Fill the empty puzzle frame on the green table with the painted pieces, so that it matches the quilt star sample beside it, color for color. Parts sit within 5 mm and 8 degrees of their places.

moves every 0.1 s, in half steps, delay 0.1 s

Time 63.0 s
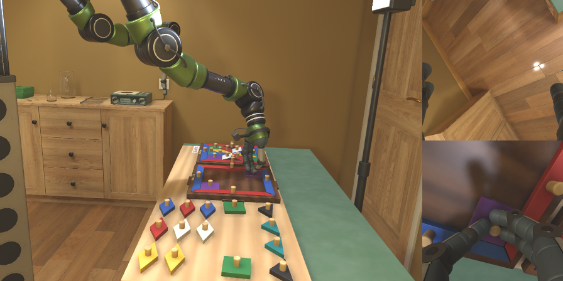C515 R538595528496599511454489588003t500490645i512505645m488513647e464502496 L463543665534588534438548438126t500575645i512426647m488426647e394488596

R497490499t500496500i500504500m500503500
R497480499t500495500i500505500m500504500
R497468499t500492500i500511501m500507500
R497460497i500511501m500504500
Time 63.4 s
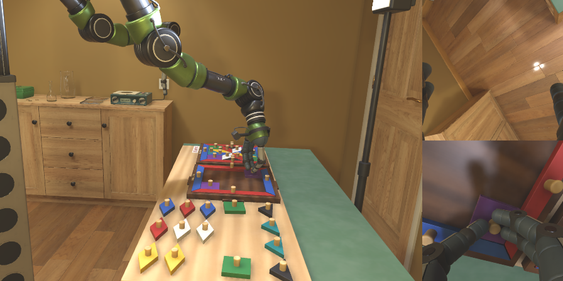C515 R538593528496599511456489589009t500486645i512509645m488516647e464502495 L463543665534588534438548438126t500575645i512426647m488426647e394488596

R495460483500498500500t500495500
R488466462500496500500
R477478427498494501500
R468488397
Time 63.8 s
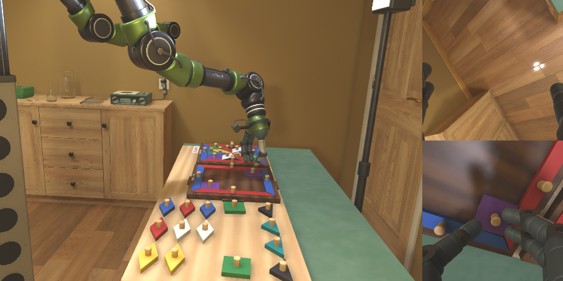C515 R537587526496599510455489589023t500479645i512519646m488520647e459505492 L463543665534588534438548438126t500575645i512426647m488426647e394488596

R460496378498496501500
R458498373
R458498373498496501500
R458500373
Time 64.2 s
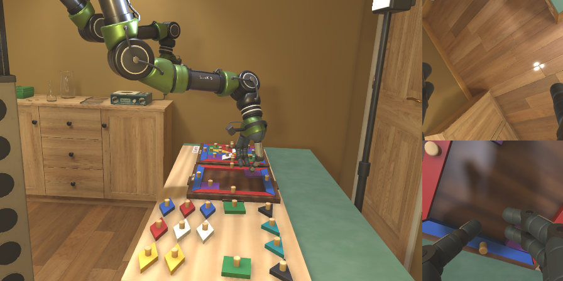C515 R531586506496599510453489587024t500479645i512519646m488520647e447510481 L463543665534588534438548438126t500575645i512426647m488426647e394488596

R458500373
R459502375500498500500
R462506386
R466514399500498500500
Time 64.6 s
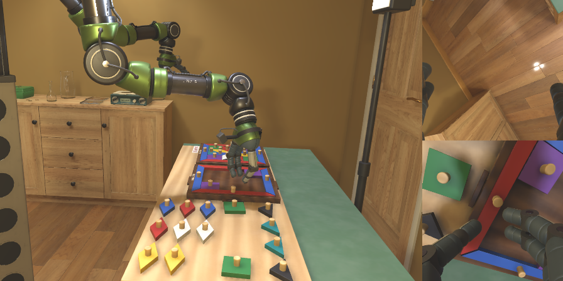C515 R523586483495599510451489587024t500479645i512519646m488520647e434512474 L463543665534588534438548438126t500575645i512426647m488426647e394488596

R475520426498498501500
R482522449
R492516473
hold
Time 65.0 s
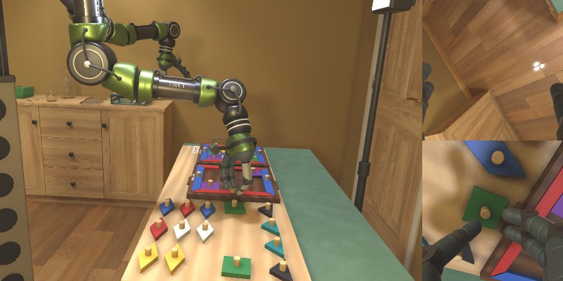C515 R518589469495599510450489586024t500479645i512519646m488520647e428513473 L463543665534588534438548438126t500575645i512426647m488426647e394488596

R497500497
hold
hold
hold
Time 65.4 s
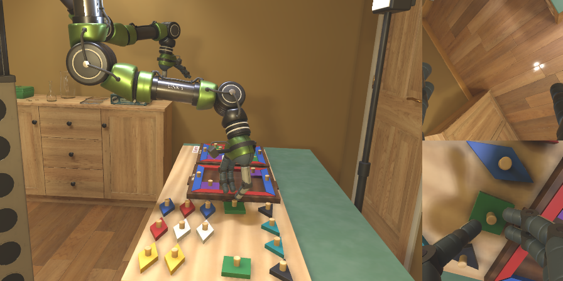C515 R518590467495599509450490586024t500479645i512519646m488520647e428513473 L463543665534588534438548438126t500575645i512426647m488426647e394488596

hold
R497516499t500504500i500496500m500494499
R497530499
R499534498t500504500i500496500
R499528498501498497500t500504500i500496500m500495500
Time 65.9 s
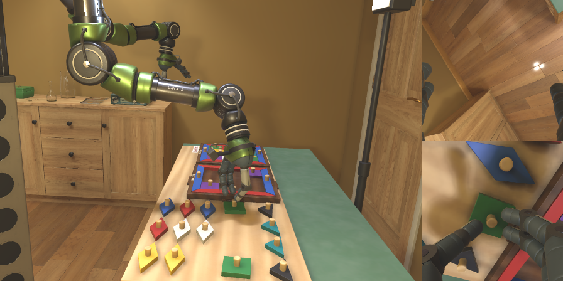C515 R518592467494599509450490586018t500482645i512517646m488517647e429513473 L463543665534588534438548438126t500575645i512426647m488426647e394488596

R499516498t500504500i500496500m500496500
Rt500504500i500496500m500496500
Rt500504500i500495500m500495500
Rt500504500i500495500m500498500
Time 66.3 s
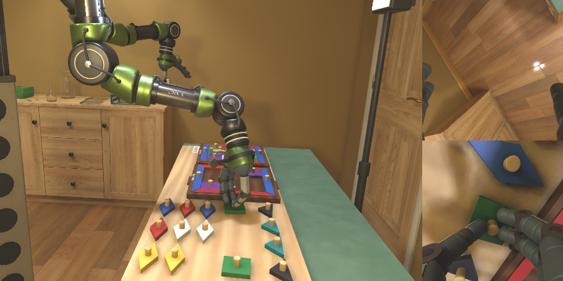C515 R518596467495599509449489586010t500486645i512513646m488512646e429513473 L463543665534588534438548438126t500575645i512426647m488426647e394488596

Rt500499500i500495500m500501500
R498500501i500495500
Ri500495500
Rt500504499i500499499m500496499
